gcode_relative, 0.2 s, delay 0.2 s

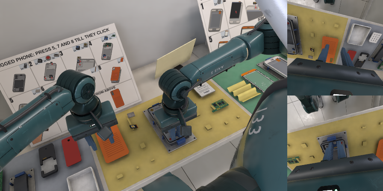R 363 16 859, 1 0 -100, 7 100 0, 14. L 410 223 932, 0 0 -100, 9 100 0, 39. Base. Camera 39 223 1422, 66 -26 -70, -47 -87 -13

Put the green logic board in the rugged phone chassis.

T1 G91 G1 X-0.3 Y-1.1 Z5.4 A0.0 B0.0 C0.0 S24.9
